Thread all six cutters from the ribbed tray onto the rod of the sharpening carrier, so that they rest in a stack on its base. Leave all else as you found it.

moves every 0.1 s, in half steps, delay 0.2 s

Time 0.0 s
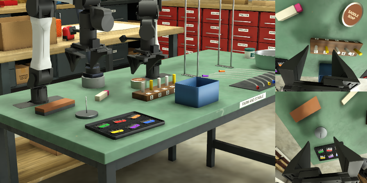C515 R452585641499600502575500566075 L502599695500600502576499565075

hold
R506504494498500498500
R515510487494502496493
R534524472486504491500
R553538453481506487494
R565548439475508485500
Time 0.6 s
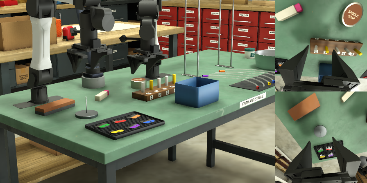C515 R454586639501600499576500565068 L502599695500600502576499565075

R572552434473510483495
R572552434471510480500
R574554434471510480497
R570558436473510481500
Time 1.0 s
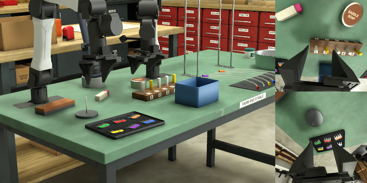C515 R467595627512597481579502561057 L502599695500600502576499565075

R563562441475508483500
R551560453479506487500
R544556462483506489500
R532544472488504491500
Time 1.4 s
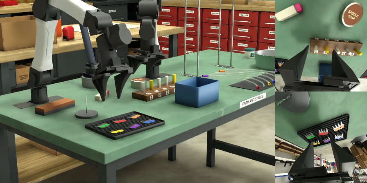C515 R480606615523590463583502556054 L502599695500600502576499565075

R519530483494504496500
R510518493496502498500
hold
hold
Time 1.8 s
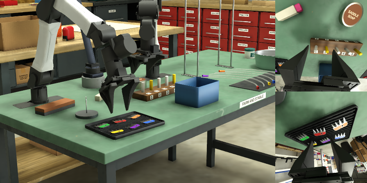C515 R486613610526586455585502553054 L502599695500600502576499565075

hold
R496516496
R494528492500502502500
R494534494
R496532496500502500500
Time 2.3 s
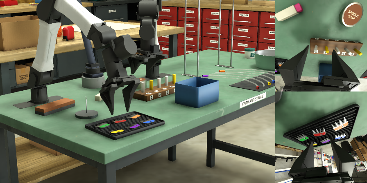C515 R486614609527585454585502553054 L502599695500600502576499565075

R496524498
R498516498
R498510498
hold
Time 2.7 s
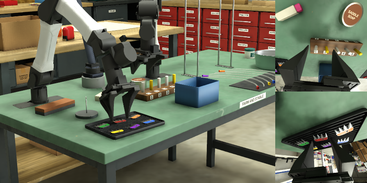C515 R485619608526585454585502552054 L502599695500600502576499565075

hold
R498506500500500502478
hold
hold
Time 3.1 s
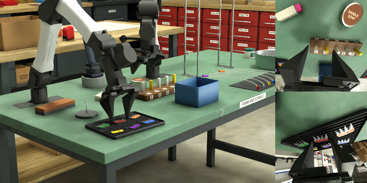C515 R486620608526585454585502552054 L502599695500600502576499565075

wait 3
R498494500
R494480502
R479458513500496500500
R465434524500492498500
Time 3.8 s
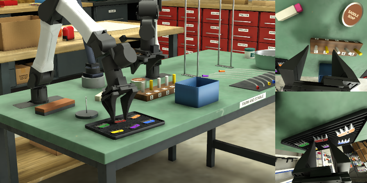C515 R485619608526585454585502552041 L502599695500600502576499565075

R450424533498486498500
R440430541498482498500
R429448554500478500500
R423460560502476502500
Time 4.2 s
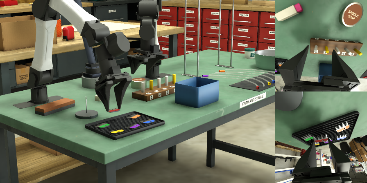C515 R479609612528585456583502556041 L502599695500600502576499565075

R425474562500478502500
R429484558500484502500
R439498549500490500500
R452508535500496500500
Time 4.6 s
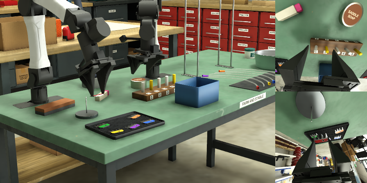C515 R465600623534585460573503568041 L502599695500600502576499565075

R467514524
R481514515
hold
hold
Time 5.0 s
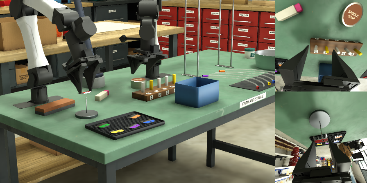C515 R455601631535585462571503571041 L502599695500600502576499565075

hold
R500498498500500500500
R500498496504500502500
R502498496508500506500
R502498496511500511500
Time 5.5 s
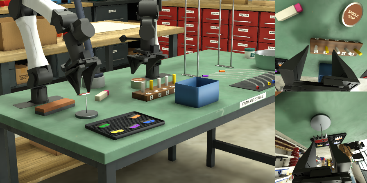C515 R454602632534586462571503571041 L502599695500600502576499565075

R502498498513498513500
R500498498511498511500
R500498498508500508500
R500498498506500504500
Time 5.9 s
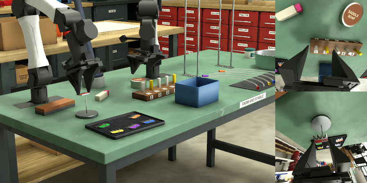C515 R454602631529590468570502571041 L502599695500600502576499565075

R500498498504500502500
hold
hold
R502498498
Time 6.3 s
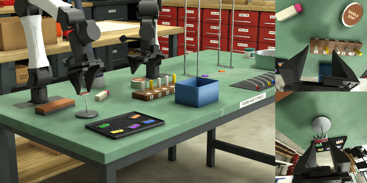C515 R454602631526593472570502572041 L502599695500600502576499565075

R502500498
R504504500
R504508502500498500500
R504512502
R502516502
R500518500
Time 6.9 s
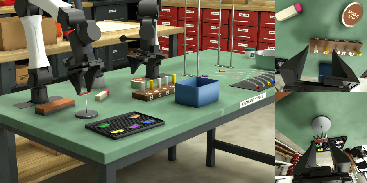C515 R455603631526593472570502572041 L502599695500600502576499565075

R500516502
R502510502
hold
hold
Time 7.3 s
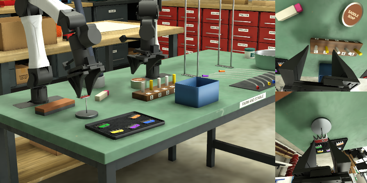C515 R455606632526593473569502572041 L502599695500600502576499565075

hold
R500518500
R500534500
R502554502
R502562500
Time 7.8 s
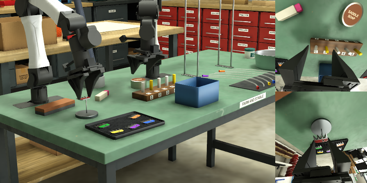C515 R454607631526593473569502572041 L502599695500600502576499565075

R500554500
R500538502
R502522500
R502514500500500500513
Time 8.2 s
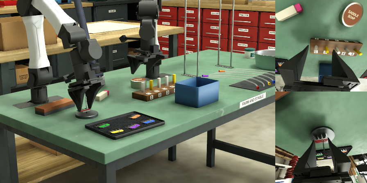C515 R454618632525593473569502572041 L502599695500600502576499565075

hold
R500508500
hold
hold
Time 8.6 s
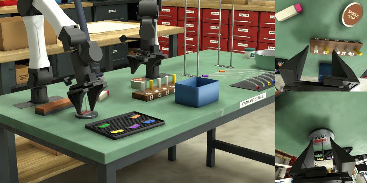C515 R455620632526592472569502572054 L502599695500600502576499565075

hold
R498492496
R501474488500500500500
R514452469496500498500
R527440445494498494500
R542450420490494491500
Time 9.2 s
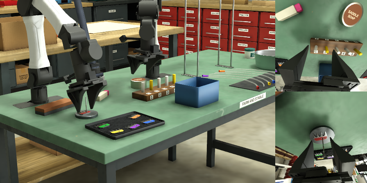C515 R455617630526593473569502572054 L502599695500600502576499565075

R549474405490492491500
R552498399490492491500
R549510401490492491500
R543518414492494492500
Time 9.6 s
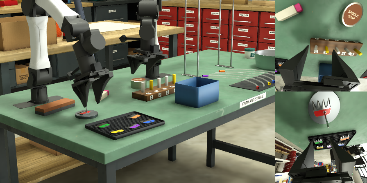C515 R462609617531590468567503574054 L502599695500600502576499565075

R534524434494494494500
R522524455496496496500
R513518473
R507510484
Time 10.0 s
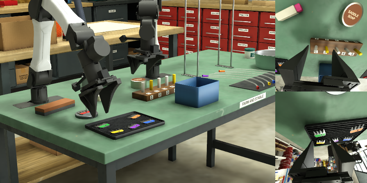C515 R471613599538586465563504577054 L502599695500600502576499565075

hold
R502502496
hold
R502502496
R504512500498498500500
R506522504498496500500
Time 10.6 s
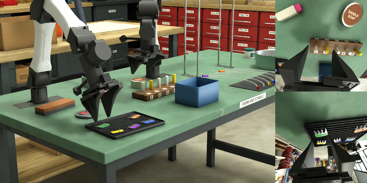C515 R472615597538585465563504578054 L502599695500600502576499565075

R504528504
R502526504500498500500
R502522502
R502516504
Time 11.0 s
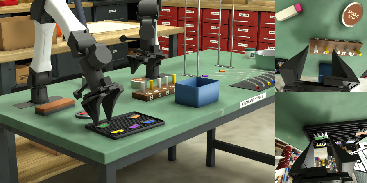C515 R473618597539585464562504578054 L502599695500600502576499565075

R502510502
hold
R500506502500500500478
hold
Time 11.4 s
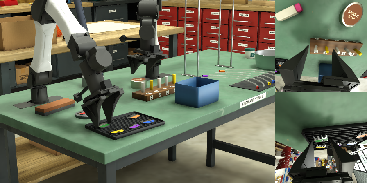C515 R473620597539585464562505578054 L502599695500600502576499565075

R502508504
hold
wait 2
R498490506
R495472514
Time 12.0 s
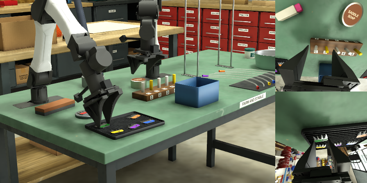C515 R473620597540584464562505578041 L502599695500600502576499565075

R486444533500502500500
R477422555498504498500
R462418572496508496500
R451432586498512498500
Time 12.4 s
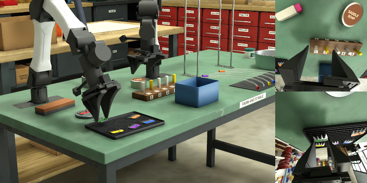C515 R471613602538585465562504578041 L502599695500600502576499565075

R443452593500512500500
R445468595502510500500
R449488585
R458504570
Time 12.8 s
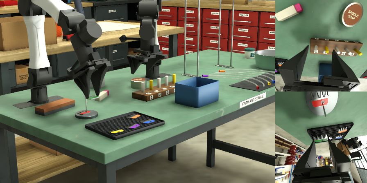C515 R464601616538584461567504574041 L502599695500600502576499565075

R471514547
R485518527
R493512512
R498504504498500498500
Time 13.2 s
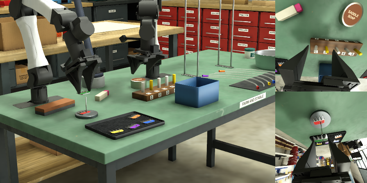C515 R455601631536585461569504572041 L502599695500600502576499565075

hold
hold
R498502496500502500500
R496506494500504500500
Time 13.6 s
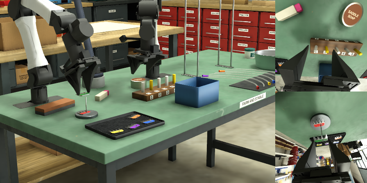C515 R454602632537584461569503572041 L502599695500600502576499565075

R498510494
R500512496
R500514496
R498516498
hold
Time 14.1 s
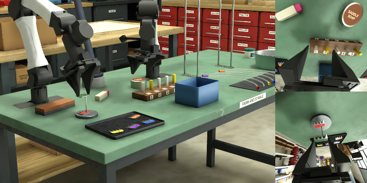C515 R454604631536584460570503571041 L502599695500600502576499565075

hold
hold
R500514496
R500530496
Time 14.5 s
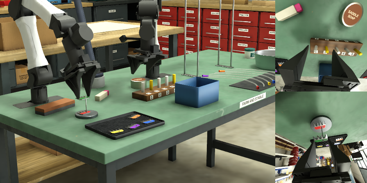C515 R454606631537584460570503571041 L502599695500600502576499565075

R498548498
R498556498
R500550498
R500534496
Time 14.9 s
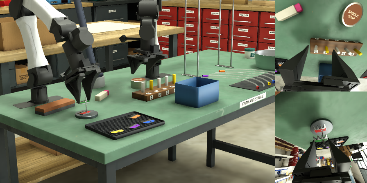C515 R454611631536584461570503571041 L502599695500600502576499565075

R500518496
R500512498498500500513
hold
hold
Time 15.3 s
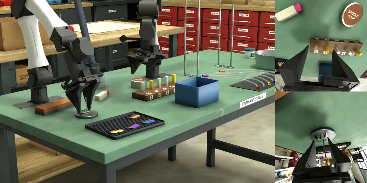C515 R454618631536584461570503571041 L502599695500600502576499565075

hold
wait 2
R502490498
R510476499500498500500
R528454494500496500500
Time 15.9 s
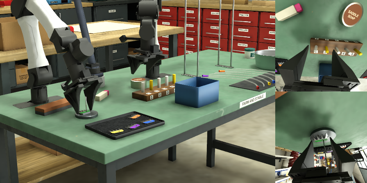C515 R454618631537584460570503571054 L502599695500600502576499565075

R551442487500492500500
R579454478500488500500
R595478475500486502500
R601498475500484502500
